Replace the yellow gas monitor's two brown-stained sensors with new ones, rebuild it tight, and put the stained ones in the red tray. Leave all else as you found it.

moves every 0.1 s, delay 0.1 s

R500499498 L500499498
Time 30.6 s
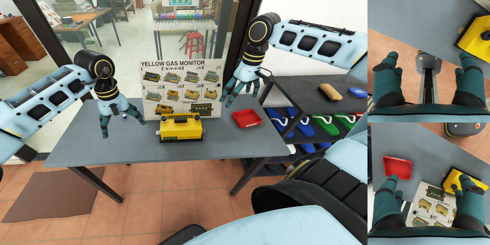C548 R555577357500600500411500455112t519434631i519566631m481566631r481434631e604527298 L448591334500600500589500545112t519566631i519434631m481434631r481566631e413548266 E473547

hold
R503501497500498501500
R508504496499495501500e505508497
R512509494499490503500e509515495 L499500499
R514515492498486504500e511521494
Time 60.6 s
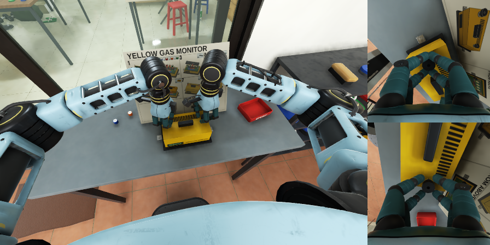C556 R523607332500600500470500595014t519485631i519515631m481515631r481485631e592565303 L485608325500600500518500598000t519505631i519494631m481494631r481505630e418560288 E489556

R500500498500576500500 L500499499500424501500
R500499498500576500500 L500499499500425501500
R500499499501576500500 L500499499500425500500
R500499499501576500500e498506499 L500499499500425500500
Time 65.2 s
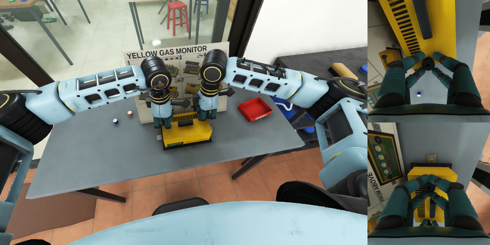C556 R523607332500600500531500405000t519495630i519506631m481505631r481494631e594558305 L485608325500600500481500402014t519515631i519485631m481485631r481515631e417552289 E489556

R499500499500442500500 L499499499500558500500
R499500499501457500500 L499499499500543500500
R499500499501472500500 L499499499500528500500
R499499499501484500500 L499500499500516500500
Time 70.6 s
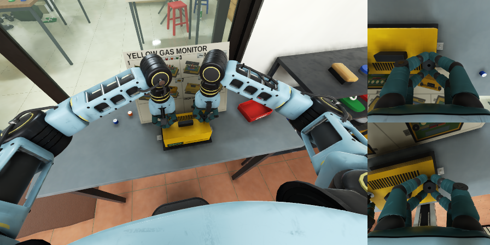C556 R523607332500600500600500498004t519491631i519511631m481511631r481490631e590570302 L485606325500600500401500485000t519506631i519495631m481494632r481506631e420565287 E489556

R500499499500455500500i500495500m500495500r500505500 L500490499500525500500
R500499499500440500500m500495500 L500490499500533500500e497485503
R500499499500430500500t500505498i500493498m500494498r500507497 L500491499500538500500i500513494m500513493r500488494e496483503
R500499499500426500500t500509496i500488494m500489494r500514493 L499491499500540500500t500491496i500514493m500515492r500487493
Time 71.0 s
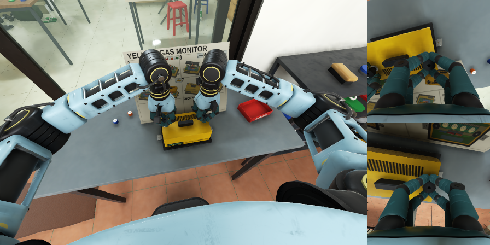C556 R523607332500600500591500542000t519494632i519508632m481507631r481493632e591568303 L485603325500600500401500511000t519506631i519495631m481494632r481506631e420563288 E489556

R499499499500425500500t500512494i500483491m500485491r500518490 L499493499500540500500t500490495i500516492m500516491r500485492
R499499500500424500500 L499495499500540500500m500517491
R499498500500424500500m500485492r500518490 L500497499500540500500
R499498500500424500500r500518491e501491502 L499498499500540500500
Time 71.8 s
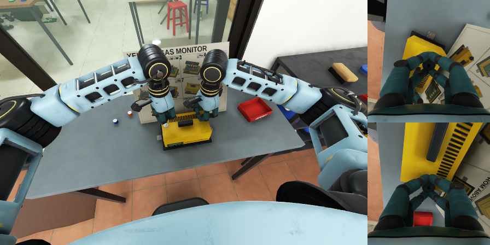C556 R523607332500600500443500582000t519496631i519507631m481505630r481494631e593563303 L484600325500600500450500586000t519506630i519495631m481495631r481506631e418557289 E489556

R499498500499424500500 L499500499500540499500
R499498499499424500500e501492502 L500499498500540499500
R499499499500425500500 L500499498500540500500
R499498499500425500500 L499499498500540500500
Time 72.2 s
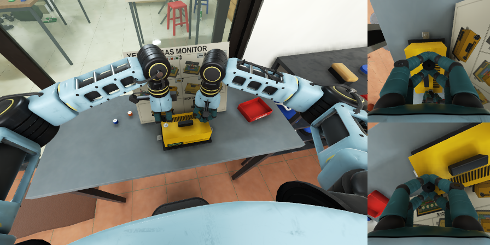C556 R523607332500600500400500509000t519496631i519507631m481505630r481494631e593562304 L485600325500600500494500600000t519506630i519495631m481495631r481506631e418556289 E489556

R499499499500425500500 L499499499500540500500
R499498499500424499500 L499499499500540500500
R499499499500424499500 L499500499501540500500
R499499499500424500500 L500500499501540500500
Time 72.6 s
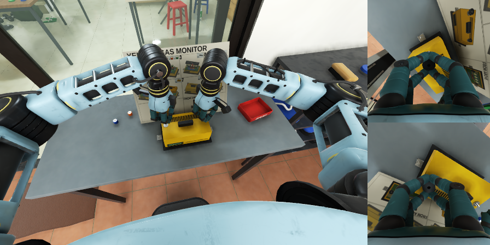C556 R523607332500600500429500429000t519496631i519507631m481505630r481494631e593560304 L485600325500600500540501592000t519506630i519495631m481495631r481506631e418555289 E489556

R499500499500424500500e501493501 L500500499500540499500
R499499499500424500500 L499499499500540500500
R500499499500424500500 L499499499500540500500
R499499499500426500500 L499499499500539500500
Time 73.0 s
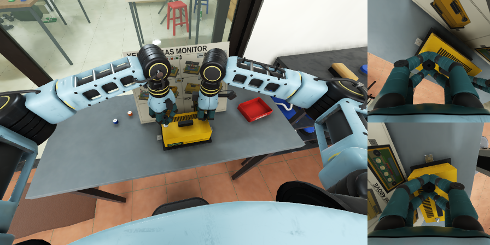C556 R523607332500600500509500400000t519496631i519507631m481505630r481495631e593558304 L485600325500600500577500564000t519506630i519495631m481495631r481506631e418554289 E489556

R500499499500437500500 L499499499500534500500
R500499499500449500500 L500499499500527500500
R500499498500465500500 L500500498500518500500
R499499499500478500500 L500500498500511500500
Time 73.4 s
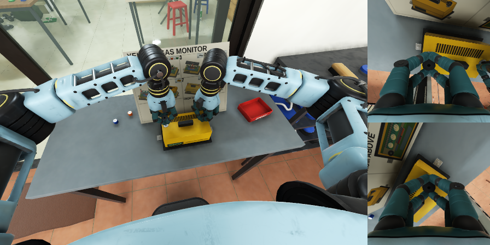C556 R523607332500600500576500435000t519496631i519507631m481505630r481495631e594557305 L485600325500600500596500528000t519506630i519495631m481495631r481506631e418553289 E489556

R499496499500489500500 L499500499500506499500t500493497i500512494m500512494r500489495
R499492499t500509496i500486493m500488494r500515493 L499499499
R500487498t500508496i500488494m500490495r500512494
R500484498
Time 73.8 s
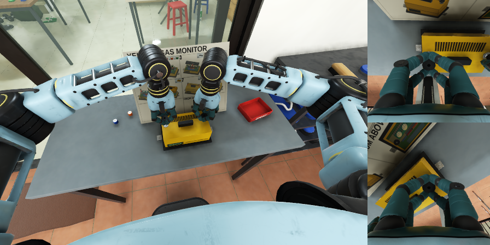C556 R523606332500600500587500451000t519496631i519507631m481505630r481494631e593557305 L485601325500600500598500518000t519506631i519494631m481495631r481506631e417553289 E489556

R500484499 Lr500489495
R499487499
R499492499
hold
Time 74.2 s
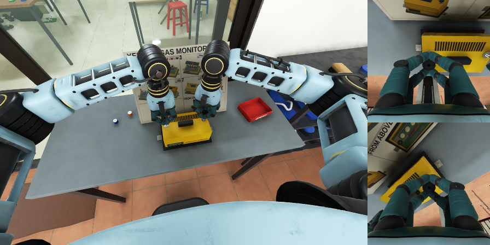C556 R523601332500600500587500451000t519496631i519507631m481506630r481494631e593555305 L485600325500600500598500518000t519506631i519495631m481495631r481506631e417553289 E489556

hold
R500499499
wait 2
R500499495501508500500t500507497i500489495m500490496 L501500493i500511495r500490495
R501499491501519500500m500491496 L502500485t499494497m500511494
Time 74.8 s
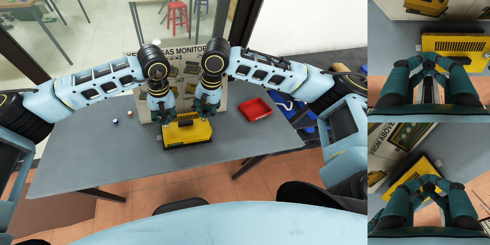C556 R523600332500600500587500451000t519496631i519507631m481506630r481494631e593555305 L485600325500600500598500518000t519506631i519495631m481495631r481506631e417553289 E489556

R503500483500535500500r500511495e507499496 L505500469i500510495
R504500477500548500500 L508501455m500511495r500491496
R505499473500558500500t500508496i500488494m500489495r500513494 L510509444i500511495r500490496
R505499472500562500500t500509496i500487493m500488494r500514493 L511521441t500493497i500512494m500513494r500489495
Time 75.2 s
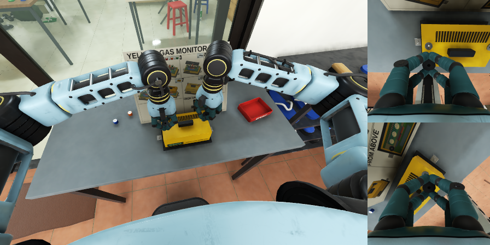C556 R523600328500600500567500426000t519496631i519507631m481506631r481495631e595555304 L486601317501600500598499518000t519506630i519494631m481494631r481506631e415554288 E489556

R505499472500563500500i500486493m500487494 L509538447t500492496i500513493m500514493r500488494
R504500473499563500500 L507551458r500487494
R504502472499563500500e509501494 L505556470
R505506472499563500500m500488494 L503552479
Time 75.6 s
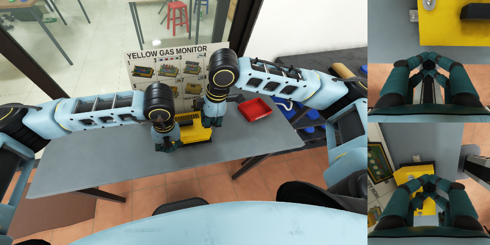C556 R525600319500600501501501400000t519496631i519507631m481506631r481495631e599556302 L489611300500600501598500518000t519506630i519495631m481495631r481506631e414560286 E489556

R505513472500563500500 L502540487
R505522472500563500500 L501528493r500488494
R505536473499561500500 L500518497
R504548475499557500500 L499511499t500493497i500511495m500512494r500490495
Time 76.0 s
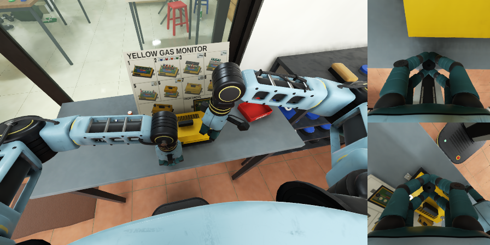C556 R527604310500600501434501425000t519496631i519507631m481506631r481495631e602557299 L490626295500600500598500518000t519506630i519495631m481494631r481506631e414567285 E489556

R504553479499546500500 L499506499t500494498i500509496m500510495r500492496
R503549484500534500500
R502538490500521500500 Li500511495m500511494r500490495
R501528495 Lt500492497i500512494m500513494r500489495
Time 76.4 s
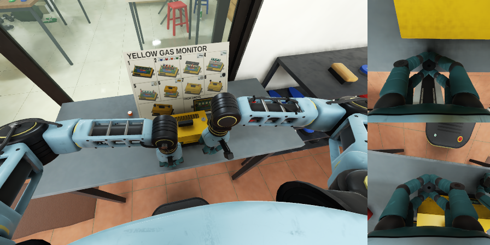C556 R528621303501600500404501473000t519496631i519507631m481506631r481495631e603565295 L490629295500600500598500518000t519506631i519494631m481495631r481506631e414568284 E489556

R500518498 Lt500492496i500513493m500514493r500487494
R499511499501501501500
R499505499t499507496i500488494m500490495r500512494
Rt499506497i500490496m500492496r500510495
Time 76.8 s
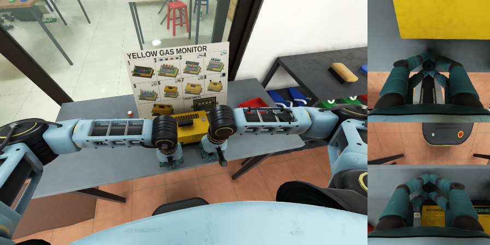C556 R528628302501600500402501482000t519496631i519507631m481506631r481495631e603568294 L490629295500600500598500518000t519506630i519495631m481495631r481506631e414568284 E489556

R499501499500500500500t500507497i500489495m500490496r500511495 Li500513494
Rt500506498i500491496m500489495r500513494
Rt500507497i500489495m500488494r500514493
hold
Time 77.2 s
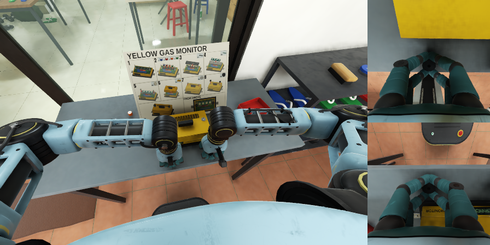C556 R528629302500600500402500482000t519498630i519505630m481506631r481495631e604568294 L490629295501600500598500518000t519506630i519495631m481495631r481506631e414568284 E489556

Rt499504497i500491495m500490495r500511494 Lt499494497i500511494m500511494r500490495
Rt499494500i500502499m500501499r500500498 Lt499501499i500502498m500502498r500499498
Rt500483501i500514500m500513500r500487500 Lt499509501i500491500m500491500r500508500
R500500499t500480501i500519501m500517500r500482500 Lt500512501i500488501m500488501r500512501
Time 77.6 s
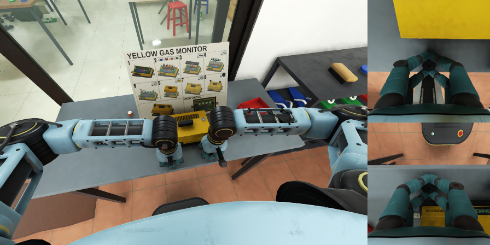C556 R528629302500600500402500482000t519497630i519504630m481506630r481494631e604568294 L490629295501600500598500518000t519506630i519494631m481494631r481506630e414568284 E489556

Rt500481501i500520502m500515501r500482501 Li500488501m500489500
Rt500491500i500511501r500489500 Lm500493500
Rt500497500i500504500r500496500 Li500497500r500503500
Rt500501500
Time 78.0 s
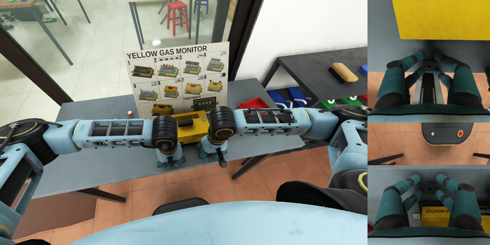C556 R528629302500600500402500482031t519476631i519523631m481522631r481477631e604568293 L490629295500600500598500518019t519518631i519483631m481483631r481517631e414568284 E489556

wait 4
L500496499
L500492499
R500496499 L499482500501501501500
R500491499 L498471501501503501500
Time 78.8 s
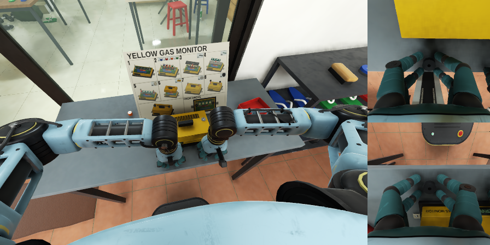C556 R528629302500600500402500482030t519477631i519523631m481523631r481476631e604568293 L490628295500600500598500518020t519518631i519482631m481482631r481518631e414568284 E489556

R499479500500502500500 L493460504504512501500
R497466502500505500500e497486508 L486453509507524500500
R492452506500513500500 L479455514511537499500
R486443511500523500500 L474463518513546498500
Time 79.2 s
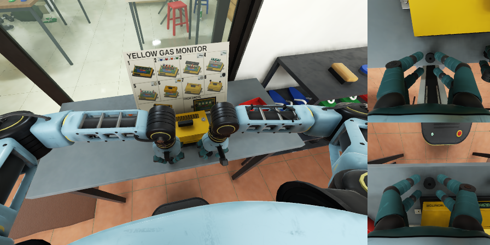C556 R528623302500600500401500484030t519477631i519523631m481523631r481477631e604566294 L488617296500600504600500507020t519518631i519482631m481482631r481518631e412562285 E489556

R479443518500536500500 L471476520514551497500
R473450524500547500500 L469487521515552495500
R469463528500555499500 L468495522514553492500
R467477530500559500500 L468499522513553489500
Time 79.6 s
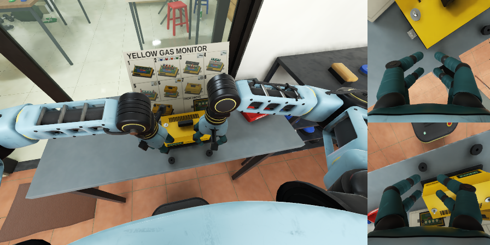C556 R523605308500600500402500519030t519477631i519523631m481523631r481477631e598561301 L480607303510598517588499453020t519518631i519482631m481482631r481518631e400554279 E489556

R466489530500560500500e464491521 L469500522511552488500
R466496530501561500500e467489518 L471500521509549488500
R469502529501557500500e468491515 L476500518507542489500
R474508525501550500500 L482500514504531491500
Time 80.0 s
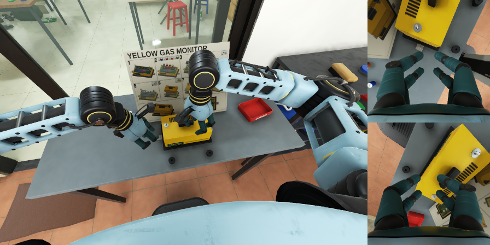C556 R512599318501600499436501577030t519477631i519523631m481523631r481477631e586558309 L470606311533593516546499411020t519518631i519482631m481482631r481518631e386554264 E489556

R481515519501537501500 L489500508503520494500
R489521511501522501500
R496523504502510501500 L499499500
R500519500
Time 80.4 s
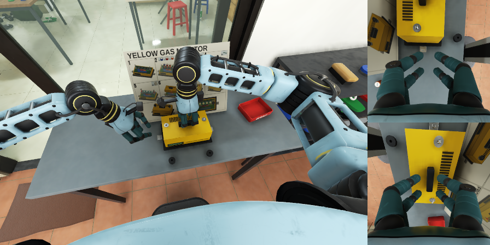C556 R505603326501600499479501598030t519477631i519523631m481523631r481477631e579559311 L466607314545589508518500402020t519518631i519482631m481482631r481518631e384555259 E489556

R500512499501501501500
hold
hold
hold
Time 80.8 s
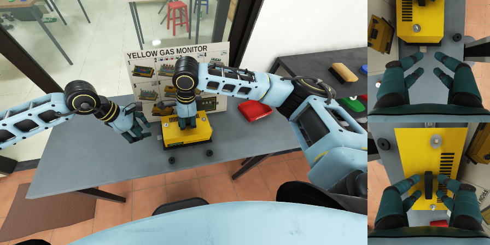C556 R504608326500600500482500598030t519477631i519523631m481523631r481477631e578562311 L466606315545589508518500402020t519518631i519482631m481482631r481518631e384555259 E489556

R501500499
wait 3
R501500499 L501500499
R502500500 L502500500
hold
hold
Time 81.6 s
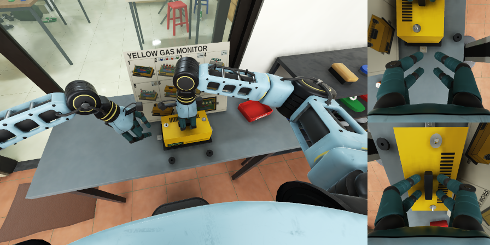C556 R504609326500600500482500598030t519477631i519523631m481523631r481477631e579562310 L466607315545589508518500402020t519518631i519482631m481482631r481518631e384555259 E489556

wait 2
Rt500511500i500489500m500488500r500512500 Lt500501500i500498500m500498500r500502500
hold
Rt500510500i500489500
Rt500505498i500491497m500491496r500509496
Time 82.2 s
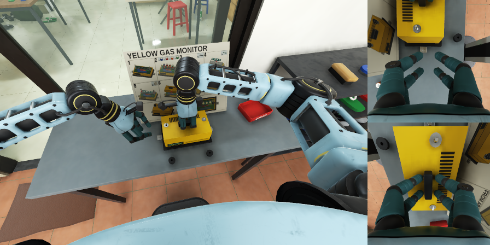C556 R505609326500600500482500598017t519484631i519517631m481516631r481483631e579562310 L466607315545589508518500402022t519519631i519481631m481481631r481519631e384555260 E489556

Rt500513493i500480490m500479489r500521489
Rt500520488i500469481m500468480r500531480
R500496499t500520489
R501492499t500521489i500469480m500468479r500532479
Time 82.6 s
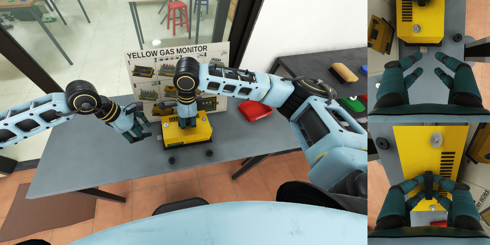C556 R505609326500600500482500598010t519487630i519513630m481513630r481487630e579562310 L466607315545589508518500402023t519519631i519480631m481480631r481520631e384555260 E489556

R500483499t500521489i500468479m500467478r500532479
R501472499
R501462499
R503457498e498473505
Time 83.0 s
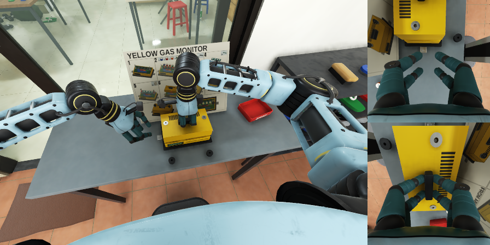C556 R505604326500600500482500598009t519487629i519513630m481513630r481487630e579560311 L466607315545589508518500402023t519519631i519480631m481480631r481520631e384555260 E489556

R510461498e507471502 L503499500
R520471497e518477497 L507497502
R534483497 L517495507
R546492496 L530491513
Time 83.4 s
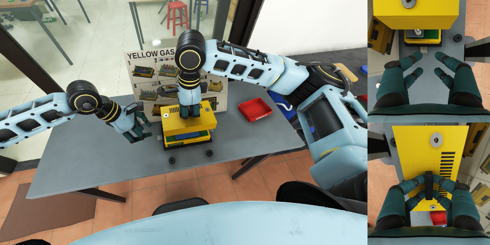C556 R507592326500600501482499598009t519487629i519513630m481513630r481487630e581552311 L467607315545589508518500402023t519519631i519480631m481480631r481520631e385555260 E489556

R556497496 L541488519
R560499495 L548486523500500500500
R562500495 L545489521
R562501494 L537495517
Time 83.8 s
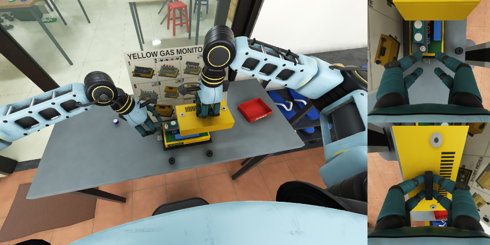C556 R523591325499600501482499598009t519487629i519513630m481513630r481487630e596552304 L478604321544589508518500402023t519519631i519480631m481480631r481520631e392556271 E489556

R561504494 L525502511
R560508494 L513508505
R558515495 L504509501
R556521495 L500506499
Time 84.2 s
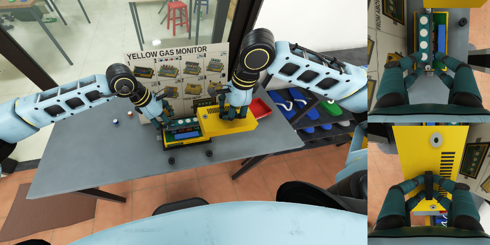C556 R543592323499600501482499598009t519487629i519513630m481513630r481487630e611551290 L488604326544589508518500402023t519519631i519480631m481480631r481520631e400556278 E489556

R554525495 L499503499
R552529495
R551531494
R550532495
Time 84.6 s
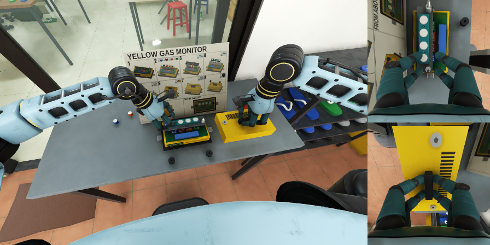C556 R562600322499600500482500598009t519487629i519513630m481513630r481487630e622548273 L488605326545589508518500402023t519519631i519480631m481480631r481520631e400557278 E489556

R545531495
R538531496
R526528497
R515523498
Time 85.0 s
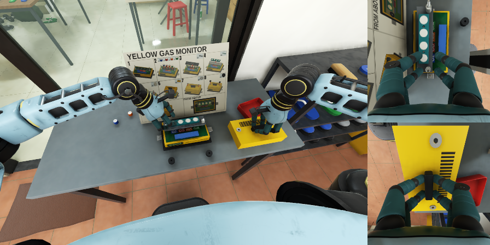C556 R578611320500600500482500598009t519487629i519513630m481513630r481487630e625544262 L488606326545589508518500402023t519519631i519480631m481480631r481520631e400557278 E489556

R506517498
R501511498
R500506498t500520489i500467478
R499502499
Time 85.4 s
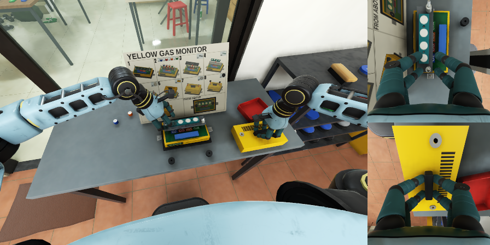C556 R582619320500600500482500598009t519487629i519513630m481513630r481487630e626544260 L488606326545589508518500402023t519519631i519480631m481480631r481520631e400557278 E489556

R499500499
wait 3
L499499499
R498498499 L498499499
hold
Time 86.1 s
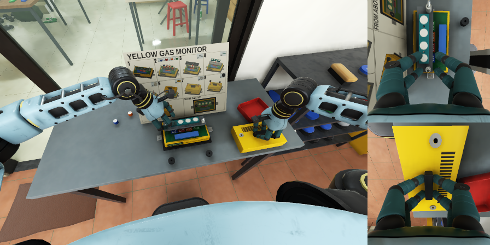C556 R582620320500600500482500598009t519487629i519513630m481513630r481487630e626544260 L488606326545589508518500402023t519519631i519480631m481480631r481520631e400557278 E489556

hold
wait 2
R499499498t500511496i500482491m500481491r500518492 L499503499
Rt500500501i500501500m500501500r500501500 L499508499
Rt500498500i500502500m500502500r500498500 L499513498
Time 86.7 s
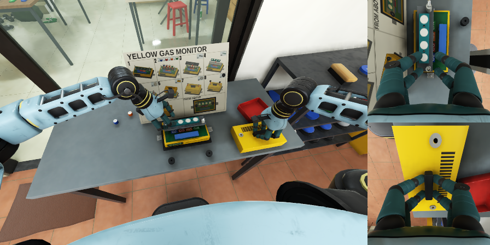C556 R581619320500600500482500598010t519487629i519513630m481513630r481487630e626544261 L488606326545589508518500402023t519519631i519480631m481480631r481520631e400557278 E489556

R499497499t500496500i500504500m500504500r500496500 L499515498
R499492499t500493500i500507500m500507500r500492500 L499514498
R499485499t500491500i500507500m500508500r500492500 L499510499
R495477500500500501500t500494500m500506500 L500506499
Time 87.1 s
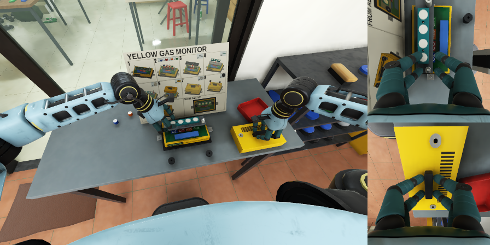C556 R581619320500600500482500598018t519483630i519517630m481517631r481483631e626544260 L488610326545589508518500402023t519519631i519480631m481480631r481520631e400559278 E489556

R488471501500500502500t500497500
R474474504499500505500t500500501
R459480507498500509500t500500501
R445487509497500512500
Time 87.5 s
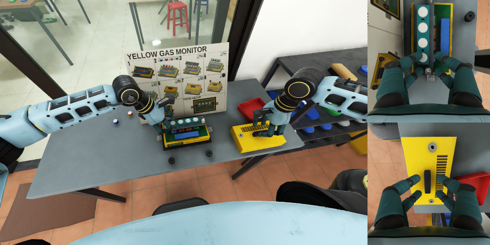C556 R578611321498600500482499598030t519477630i519523631m481523631r481477631e626544261 L488612326545589508518500402023t519519631i519480631m481480631r481520631e400560278 E489556

R436489511497500514500
R432491511497500515500
R431490512497500515500
R431491512498500515500e478514541
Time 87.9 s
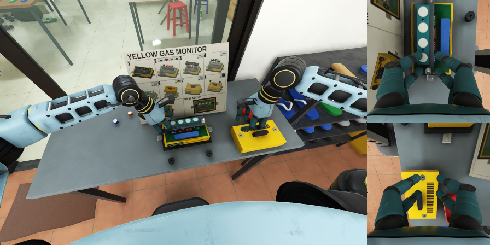C556 R558607324484599497482500598030t519477631i519523631m481523631r481477631e622549272 L488612326545589508518500402023t519519631i519480631m481480631r481520631e400560278 E489556

R431491512498500515500e476514539
R432491511498500515500e475513536
R436492510498500515500e473513533 L499499499
R447499508498500512500
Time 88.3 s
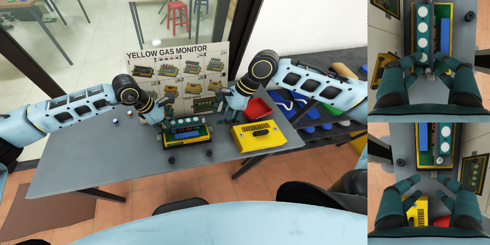C556 R535603329468594494482500598030t519477631i519523631m481523631r481477631e614553286 L488611326545589508518500402023t519519631i519480631m481480631r481520631e400559278 E489556

R460508506499500510500
R476518504
R488523501
R496522500
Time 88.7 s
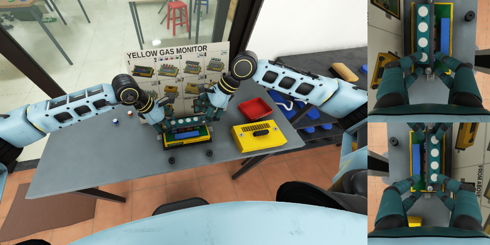C556 R520604331457590491481500598030t519477631i519523631m481523631r481477631e608557293 L488611326545589508518500402023t519519631i519480631m481480631r481520631e400559278 E489556

R499516499
R500509499
hold
hold
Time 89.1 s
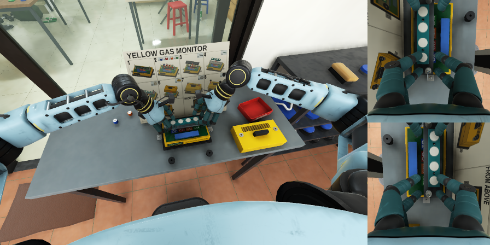C556 R519610332456589492482500598030t519477631i519523631m481523631r481477631e607560293 L488611326545589508518500402023t519519631i519480631m481480631r481520631e400559278 E489556

hold
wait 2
Rt500511500i500490500m500489500r500511500 Lt500495500i500506500m500505500r500495500
Rt500503499i500496499m500496499r500504499
Rt500504500i500497500m500497500r500503500 Lt500495500r500495500
